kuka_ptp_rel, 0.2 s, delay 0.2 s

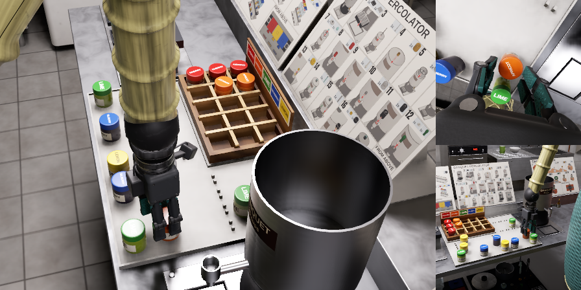R joints 141 5 16 132 -53 -17 73, 532 -123 66, 0 0 -100, -19 -98 0, 54. Torso joints 599. Camera 232 -666 842, 45 56 -69, 80 -60 2

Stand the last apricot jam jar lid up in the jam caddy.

; hold
